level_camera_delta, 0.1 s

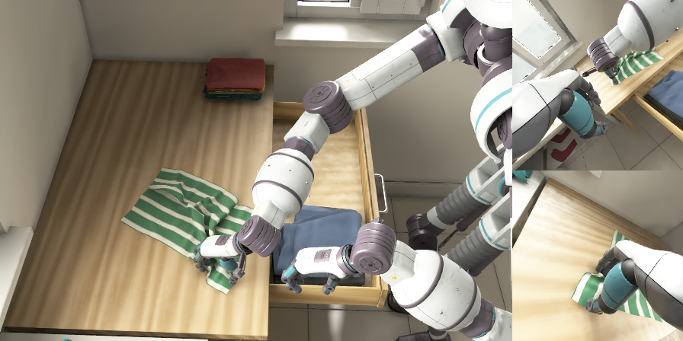R -93 1482 971, -1 100 0, -87 -1 50, 72, tips 21 11 153, 30 104 155, 6 103 154. L 147 1288 808, 0 100 0, 97 0 -25, 45, tips 22 -25 153, 30 -91 154, 6 -91 155. Base. Camera 1618, 1 74 67, 100 -1 0

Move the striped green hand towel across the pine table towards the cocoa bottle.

R502500499500500500498t500502500i500500500m500501500 L500500500500500500501t500500500m500500500
